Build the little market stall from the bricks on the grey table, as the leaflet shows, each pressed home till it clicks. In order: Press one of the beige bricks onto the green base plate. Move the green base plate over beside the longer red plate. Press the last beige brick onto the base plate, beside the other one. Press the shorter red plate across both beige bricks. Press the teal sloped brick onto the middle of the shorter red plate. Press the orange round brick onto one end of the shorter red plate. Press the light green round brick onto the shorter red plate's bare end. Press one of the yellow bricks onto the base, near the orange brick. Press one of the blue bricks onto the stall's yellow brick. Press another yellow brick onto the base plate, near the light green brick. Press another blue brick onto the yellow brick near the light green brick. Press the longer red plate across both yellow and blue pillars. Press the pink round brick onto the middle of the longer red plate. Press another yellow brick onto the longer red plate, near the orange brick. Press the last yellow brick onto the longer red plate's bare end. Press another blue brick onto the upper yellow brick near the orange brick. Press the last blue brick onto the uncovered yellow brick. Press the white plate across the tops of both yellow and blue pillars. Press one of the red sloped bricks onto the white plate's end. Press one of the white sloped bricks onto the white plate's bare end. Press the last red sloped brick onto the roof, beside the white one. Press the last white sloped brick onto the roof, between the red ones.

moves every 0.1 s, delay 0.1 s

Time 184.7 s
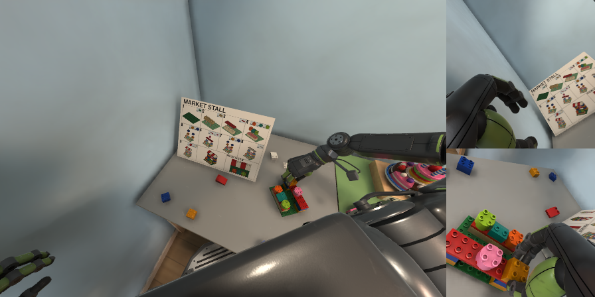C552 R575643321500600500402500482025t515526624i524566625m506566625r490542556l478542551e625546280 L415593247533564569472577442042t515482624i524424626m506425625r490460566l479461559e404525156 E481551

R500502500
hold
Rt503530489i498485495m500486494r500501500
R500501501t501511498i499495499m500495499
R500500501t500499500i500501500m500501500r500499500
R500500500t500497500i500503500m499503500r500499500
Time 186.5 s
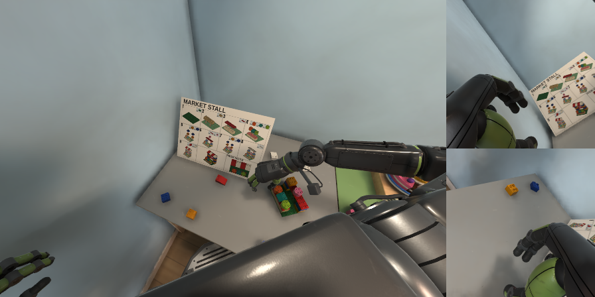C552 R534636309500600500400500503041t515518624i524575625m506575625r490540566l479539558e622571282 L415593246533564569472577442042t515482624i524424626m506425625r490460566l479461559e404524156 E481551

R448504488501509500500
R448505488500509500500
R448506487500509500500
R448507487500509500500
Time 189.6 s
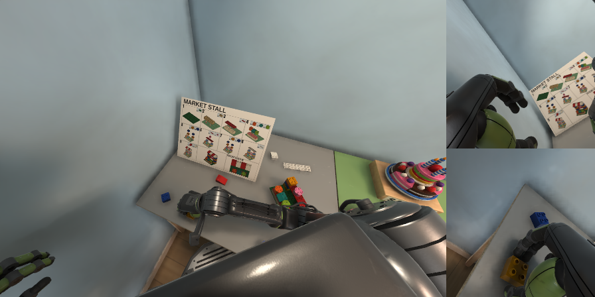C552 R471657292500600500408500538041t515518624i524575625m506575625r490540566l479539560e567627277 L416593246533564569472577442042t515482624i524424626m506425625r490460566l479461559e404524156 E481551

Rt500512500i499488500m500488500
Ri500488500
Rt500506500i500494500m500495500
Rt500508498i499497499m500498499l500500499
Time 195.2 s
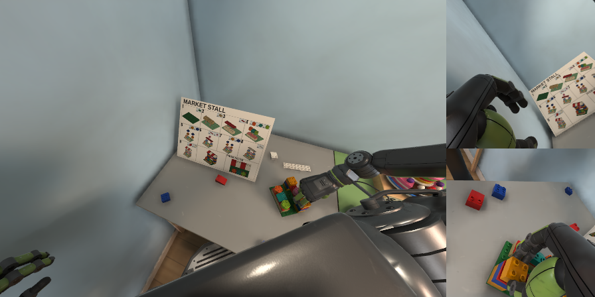C552 R580642298501600498402501479025t514526624i523566625m506567625r490543556l478541551e626533272 L415593246533564569472577442042t515482624i524424626m506425625r490460566l479461559e404525156 E481551

R500510500499499500500
R501512500t505538484m499482493
hold
hold
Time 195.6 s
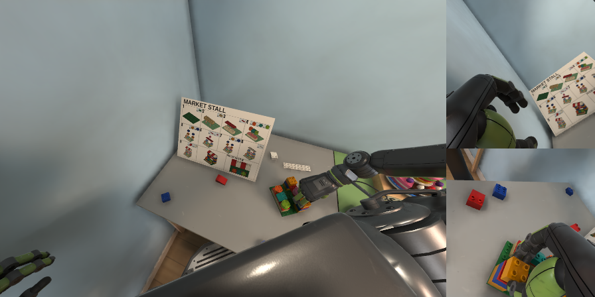C551 R580643298501600498402501478025t514526624i523565625m506566624r490543556l478541551e626534273 L415593247533564569472577442042t515482624i524424626m506425625r490460566l479461559e404525157 E481551

R501506500
R501503500
R500503500
hold
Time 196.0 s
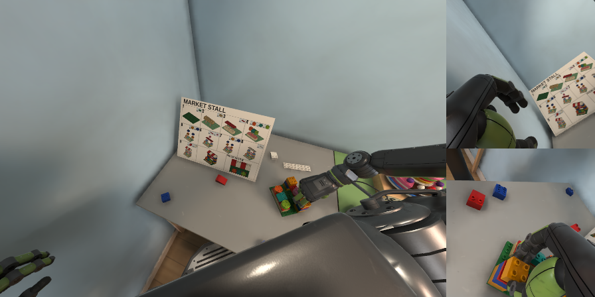C552 R580642298501600497402501478025t514526624i523566625m506566624r490543556l478541551e626534273 L415593247533564569472577442042t515482624i524424626m506425625r490460566l479461559e404525156 E481551

hold
hold
R500500501
R499497501500501499500
R499497500501502499500
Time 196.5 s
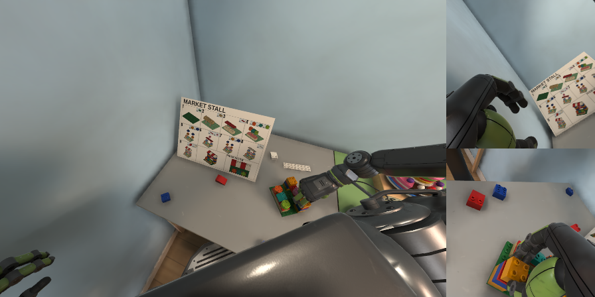C552 R580642298502600497402501479025t514526624i523566625m506566625r490543556l478541551e626533272 L415593247533564569472577442042t515482624i524424626m506425625r490460566l479461559e403525156 E481551

R500498500501503500500
R500499500
R500499500500501500500
R500499501500501500500
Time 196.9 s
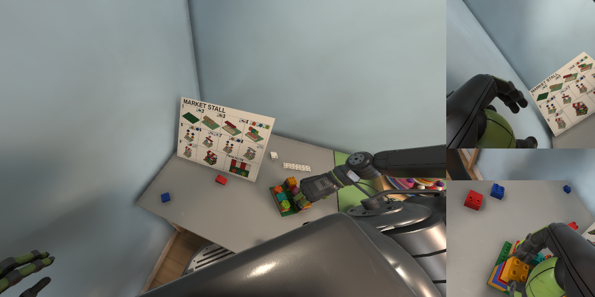C552 R580641298502600498402501481025t514526624i523566625m506566625r490543556l478541551e625532272 L415593246533564569472577442042t515482624i524424626m506425625r490460566l479461559e404524156 E481551

hold
hold
R500500501501499501500
R500500501502499502500
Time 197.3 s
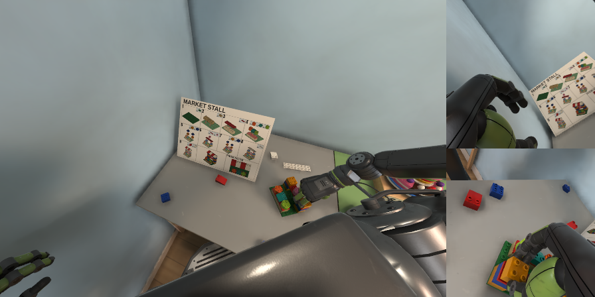C552 R580641298501600499402501481025t514526624i523566625m506566625r490543556l478541551e626532271 L415593246533564569472577442042t515482624i524424626m506425625r490460566l479461559e404524156 E481551

R499501500
R499503500501500501500
R500506500
R500508501
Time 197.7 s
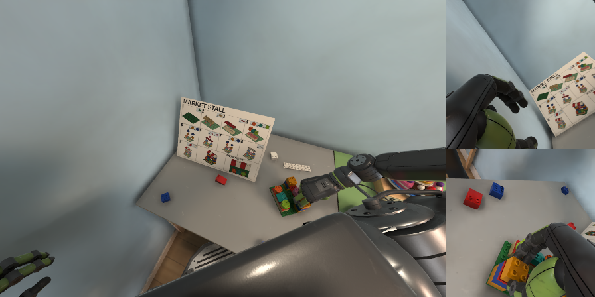C552 R580643298499600501402499481025t514526624i523566625m506566625r490543556l478541551e626533271 L415593247533564569472577442042t515482624i524424626m506425625r490460566l479461559e404525156 E481551

R500509501
R501509501499500500500
hold
hold
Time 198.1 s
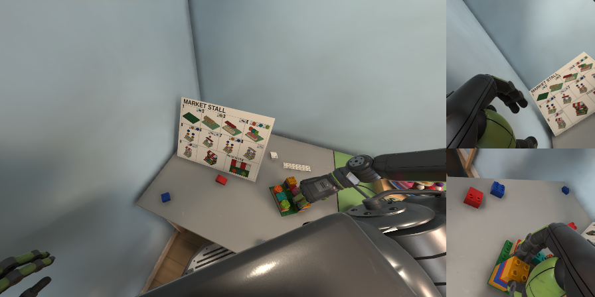C551 R580644298499600500402499481025t514526624i523565625m506566625r490543556l478541551e627535272 L415593247533564569472577442042t515482624i524424626m506425625r490460566l479461559e404525157 E481551

R501505501
R500501501
hold
hold
hold
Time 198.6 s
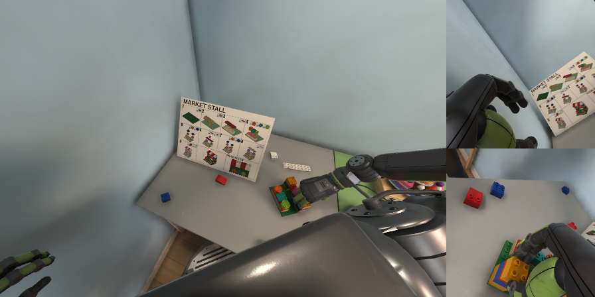C552 R580643298499600500402499481025t514526624i523566625m506566625r490543556l478541551e626534271 L415593247533564569472577442042t515482624i524424626m506425625r490460566l479461559e403525156 E481551

R500501501t504530489i499485495m500486494
R500500501t501511498i500495499m500495499
R500499501t500499500i500501500m500501500
R500497500t500497500i499503500m499503500
R499487499t500496500i499505500m500505500e497487498
R496478498500498500500t501492500i500509500m500509500r500498504l500499503
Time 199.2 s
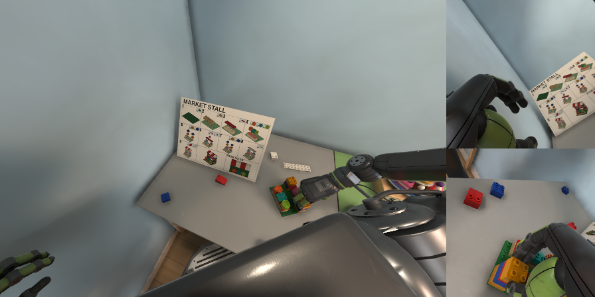C552 R580642298499600500402499481031t514523625i523568626m506569625r490543556l478541551e625532271 L415593246533564569472577442042t515482624i524424626m506425625r490460566l479461559e403524156 E481551

R490481493500489499500t501494500i501507500m500506500r500499503
R484489488500478499500t501497500i501504500m500503500r500498507l501498506
R479495484500472500500t500501500r500500504l501499503
R477498482500470500500r500500504l500500502
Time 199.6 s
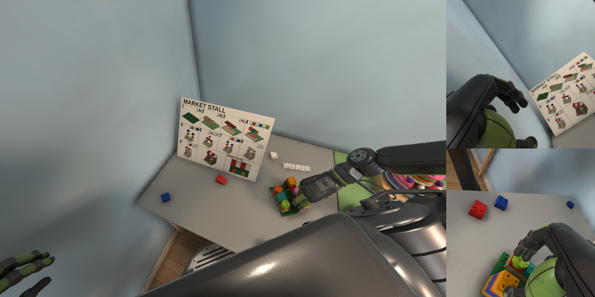C552 R575636294500600500409500460044t515517625i524576626m506576625r490541561l478540555e625530273 L415593247533564569472577442042t515482624i524424626m506425625r490460566l479461559e404525156 E481551

R477501481500469500500r500500502l500500502
R476502481500468500500r500500502
R476503481500469500500i500499500r500500502
R476504481500469500500r500500502l500500502
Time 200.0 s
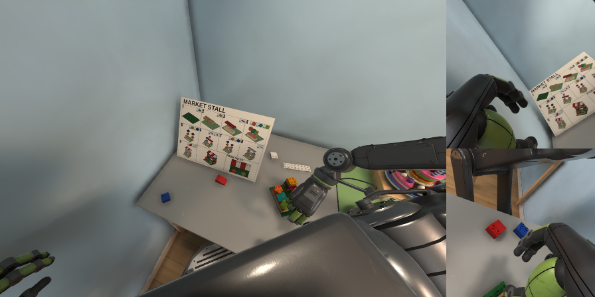C552 R564636285499600500437500422042t515518625i524576626m506575625r490541564l478539558e625543279 L415593246533564569472577442042t515482624i524424626m506425625r490460566l479461559e404525156 E481551

R477505482500469500500r500499501
R477506483501469500500r500499501l501500501
R477507483501469500500
R476508482500469499500
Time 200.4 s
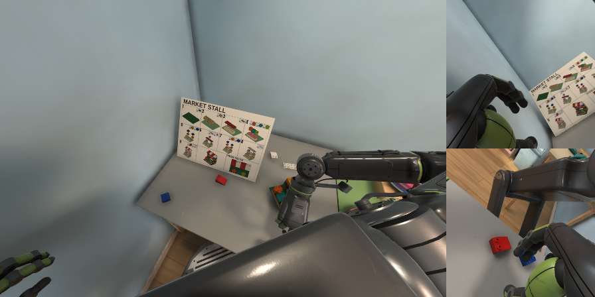C552 R554639277499600500479500402042t515518625i524575626m506575625r490540566l479539559e622571284 L415593246533564569472577442042t515482624i524424626m506425625r490460566l479461559e404525156 E481551

R476509482500469499500
R476509482501469500500
R477510482501469500500e454548519
R478511483500471500500e452533526
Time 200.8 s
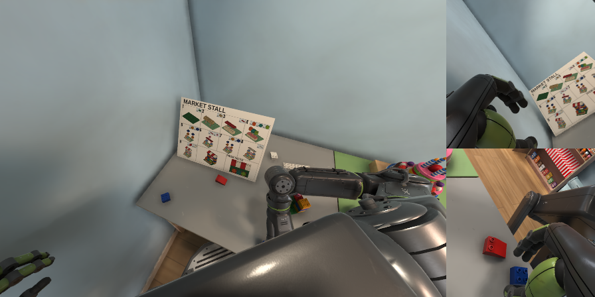C552 R544643268499600501526501403042t515518625i524575626m506575625r490540566l479539559e604598290 L415593246533564569472577442042t515482624i524424626m506425625r490460566l479461559e404525156 E481551

R484511488500479499500e463518523
R491511493500488499500e478507514
R497507497499495500500e491502506
hold
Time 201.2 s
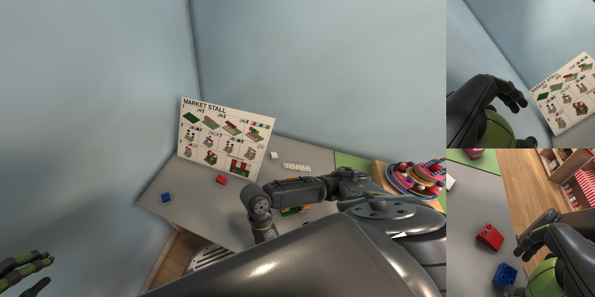C552 R538648263500600501552501414042t515518625i524575626m506575625r490540566l479539559e593603297 L415593246533564569472577442042t515482624i524424626m506425625r490460566l479461559e404525156 E481551

hold
hold
hold
hold
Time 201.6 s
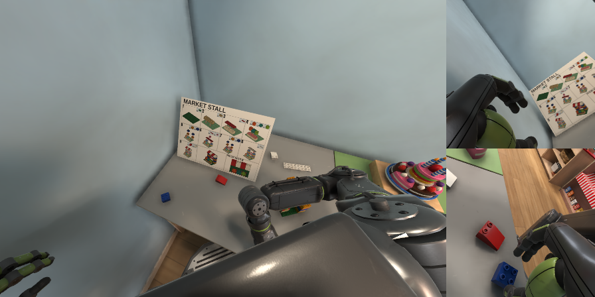C552 R538648263500600500552501414042t515518625i524575626m506575625r490540566l479539559e593603297 L415593246533564569472577442042t515482624i524424626m506425625r490460566l479461559e404524156 E481551

hold
R501500501
hold
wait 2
R500508501e500497503
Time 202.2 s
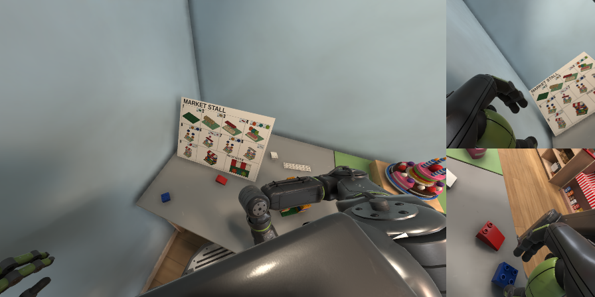C552 R538648263500600500552501414042t515518625i524575626m506575625r490540566l479539559e593603297 L415593246533564569472577442042t515482624i524424626m506425625r490460566l479461559e404524156 E481551

R500516501499501500500e499495505
R499517502e499498503
R499514502500500500500
R500508501
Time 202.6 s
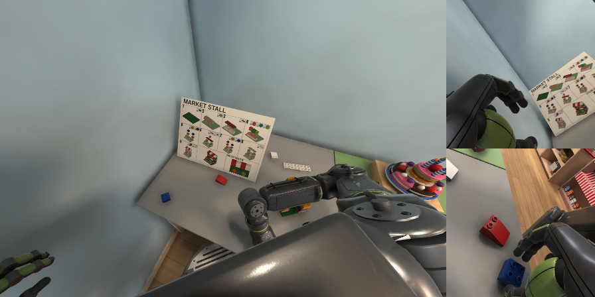C552 R538655264500600500551500414042t515518625i524575626m506575625r490540566l479539559e593602298 L415593246533564569472577442042t515482624i524424626m506425625r490460566l479461559e404524156 E481551

R501503500
hold
hold
Rt500506500i500493500m500494500
Rt500513500i500487500m500488500
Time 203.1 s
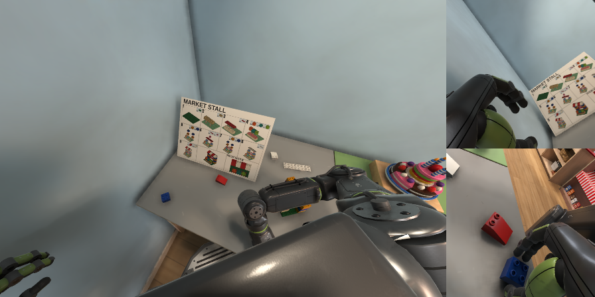C552 R538656263500600500551500414040t515519625i524573626m506574625r490540566l479539559e593602298 L415593246533564569472577442042t515482624i524424626m506425625r490460566l479461559e404524156 E481551

Rm500488500
Rt500501500i500496500m500495500
Rt501509497i499495498m500497498r500500499
Rt503525492i498489496m500491495r500500497l500500498
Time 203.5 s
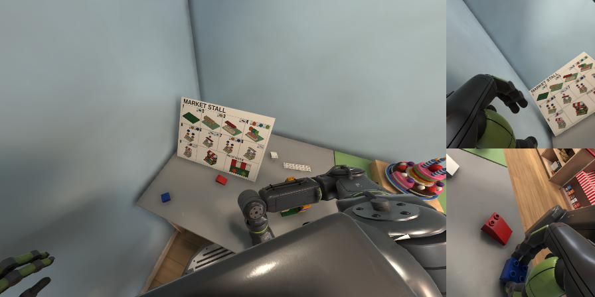C552 R538656263500600500551500414028t515523625i524566626m506567626r490540566l479539559e593602298 L415593246533564569472577442042t515482624i524424626m506425625r490460566l479461559e404524156 E481551

Rt505538485i497483494m499485493
Rt505540483i497480493m499483492r500500497l501500497
R500498501i498479492m499482492r500500497
R501488501r500500497l501500498
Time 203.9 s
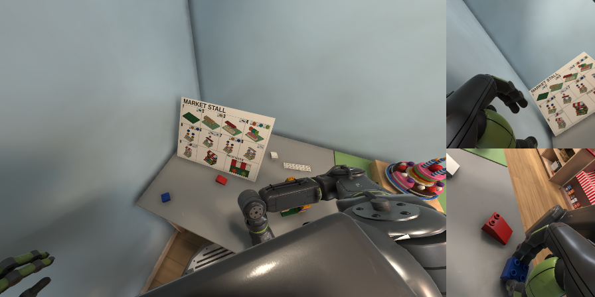C552 R538655263500600500551500414025t515526624i523566626m506567625r490540562l479539556e593602298 L415593246533564569472577442042t515482624i524424626m506425625r490460566l479461559e404524156 E481551

R502478503500501500500r500500497l500500498
R506475509500508500500r500500497l500500498
R510477516500515500500
R515480523499522500500r500501497l500501498
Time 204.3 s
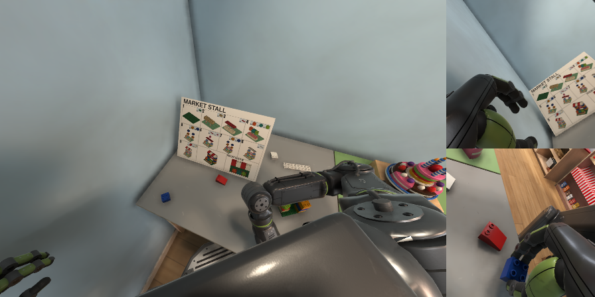C552 R539647266500600500544500410025t515526624i525566625m506567625r490540559l479539554e596599299 L415593246533564569472577442042t515482624i524424626m506425625r490460566l479461559e404524156 E481551

R519483529499527500500
R521485532500530500500
R520487532500530500500r499501499l500501499
R520488532500529500500
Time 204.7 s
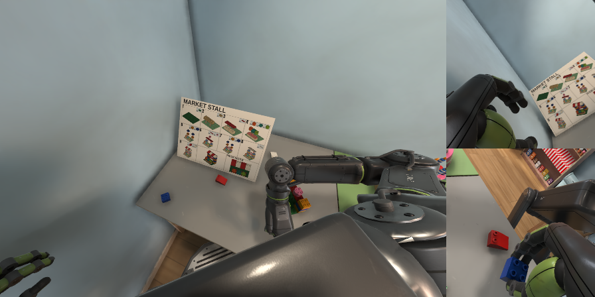C552 R548639280500600500498500400025t515526624i525566625m506567625r490541557l479541552e615576293 L415593246533564569472577442042t515482624i524424626m506425625r490460566l479461559e404524156 E481551

R519488532500529500500
R519489532499529500500r500501499l500501499
R520490532499529500500
R520491532500529500500
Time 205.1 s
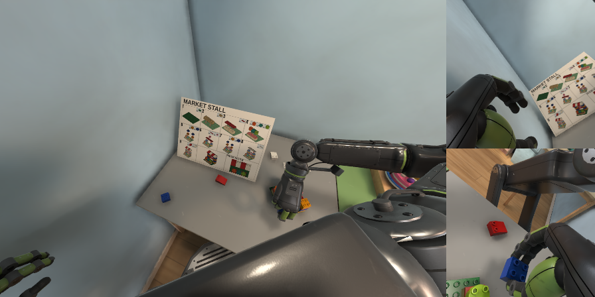C552 R557634294500600499455499411025t515526624i525566625m506567625r490542556l478542551e624559284 L415593246533564569472577442042t515482624i524424626m506425625r490460566l479461559e404524156 E481551

R520492532500529500500
R519493532500529500500
R519493532500530500500
R519494532500530500500
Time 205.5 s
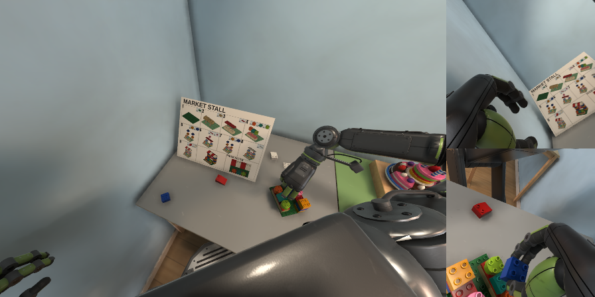C552 R565631306500600500424500435025t515526624i525566625m506567625r490542556l478542551e626550279 L415593246533564569472577442042t515482624i524424626m506425625r490460566l479461559e404524156 E481551

R519496531500529500500
R517499528500527500500
R514503523500523500500
R509510515500513500500
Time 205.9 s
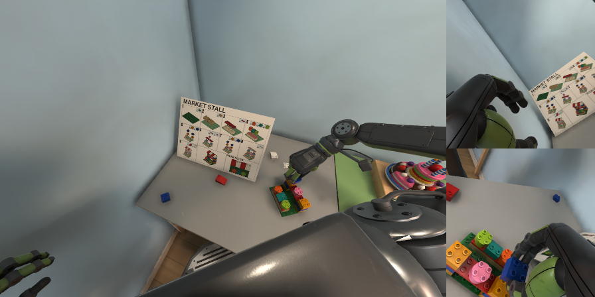C552 R574630319500600500403500476025t515526624i525566625m506567625r490542556l478542551e627543274 L415593246533564569472577442042t515482624i524424626m506425625r490460566l479461559e404524156 E481551

R504514507500504500500
R500511503
R499504501500500499500
hold
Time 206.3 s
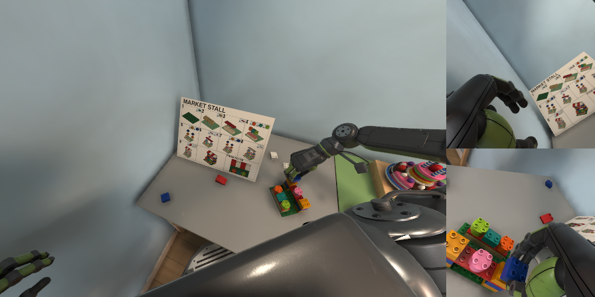C552 R575634321500600500402500479025t515526624i525566625m506567625r490542556l478542551e627545276 L415593246533564569472577442042t515482624i524424626m506425625r490460566l479461559e404524156 E481551

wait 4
R499499501
hold
hold
R499500500
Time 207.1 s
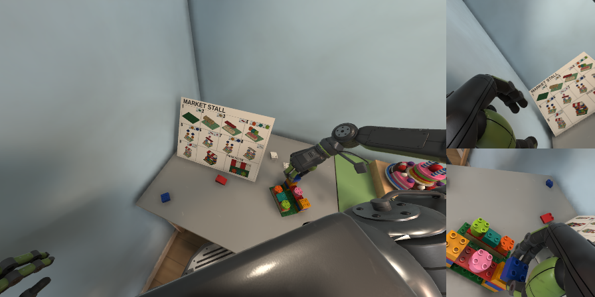C552 R575634321500600500402500479025t515526624i525566625m506567625r490542556l478542551e627545276 L415593246533564569472577442042t515482624i524424626m506425625r490460566l479461559e404524156 E481551

hold
R499501500500501500500t506539483i496479492m500483493r500501500
R499503500501504499500
R499505500501504498500
R499504501
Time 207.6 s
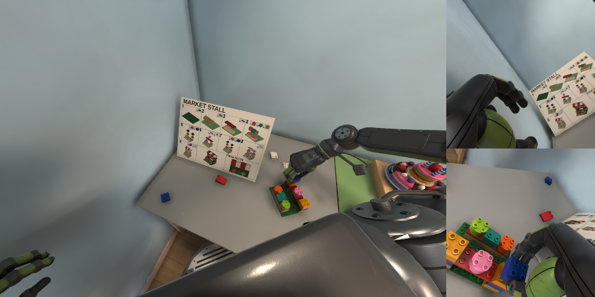C552 R575636321502600501401502483025t515526624i525566625m507567625r490543556l478542551e627545275 L415593246533564569472577442042t515482624i524424626m506425625r490460566l479461559e404524156 E481551

R499502501
hold
hold
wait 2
R499500502500501501500
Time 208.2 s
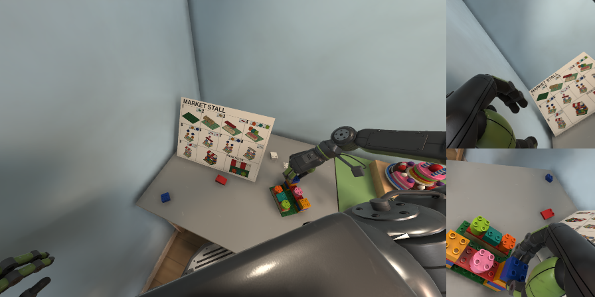C552 R575636321502600501401502483025t515526624i525566625m507567625r490543556l478542551e627545276 L415593246533564569472577442042t515482624i524424626m506425625r490460566l479461559e404524156 E481551

R499502502
R500504501
R500507500
R500509499
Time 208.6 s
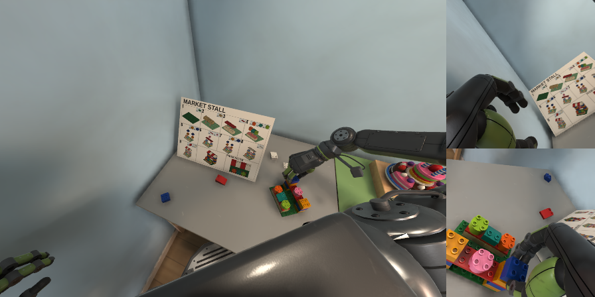C552 R574637321501600501401501484025t515526624i525566625m508567625r490543556l478542551e627546276 L415593246533564569472577442042t515482624i524424626m506425625r490460566l479461559e404524156 E481551

R501512499
R501514499t505539483i496480493m498482492
hold
hold
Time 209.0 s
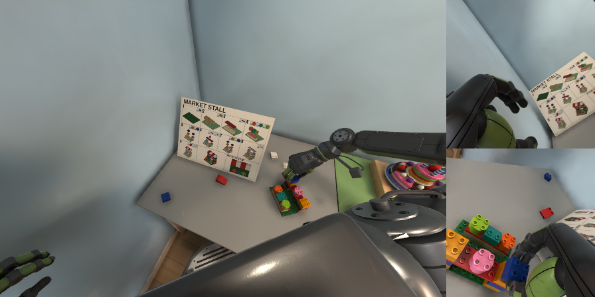C551 R575638322501600502401501484025t514525624i523565625m507566624r490543556l478542551e627546277 L415593247533564569472577442042t515482624i524424626m506425625r490460566l479461559e404525157 E481551

R501508500
R501504501
R501504501
hold
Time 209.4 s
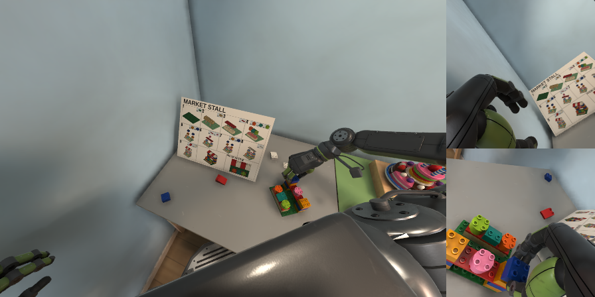C552 R574638321501600501401501484025t515525624i523565625m507566624r490543556l478542551e627546277 L415593247533564569472577442042t515482624i524424626m506425625r490460566l479461559e404525157 E481551

hold
R500501501
R499498501
R500498500501499500500
R501498500502498500500
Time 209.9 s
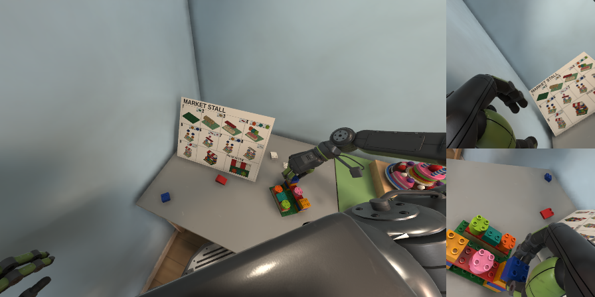C552 R574637321501600501401501484025t515526624i523566625m507566624r490543556l478542551e627546276 L415593247533564569472577442042t515482624i524424626m506425625r490460566l479461559e404524156 E481551

hold
Rt504539483m499483493
hold
hold
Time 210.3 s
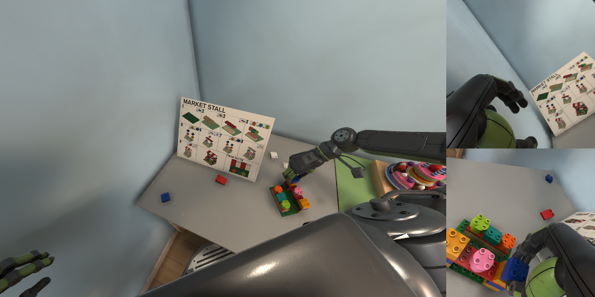C552 R575637321501600503402501482025t515526624i523566625m506566624r490543556l478542551e627545276 L415593246533564569472577442042t515482624i524424626m506425625r490460566l479461559e404524156 E481551

R500499501500499501500
R500499500500498502500
R500501500
R500504501
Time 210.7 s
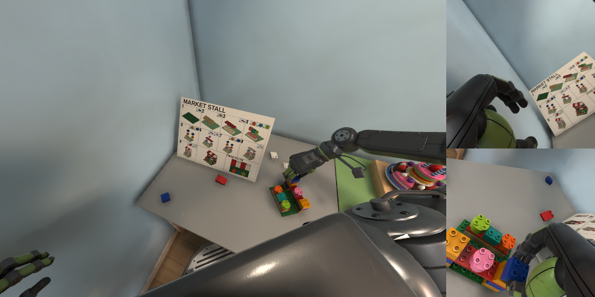C552 R575637321499600503402500481025t515526624i523566625m506566624r490543556l478542551e627545276 L415593246533564569472577442042t515482624i524424626m506425625r490460566l479461559e404524156 E481551

R500507501
R500509500
R500510499
R500510499499500500500
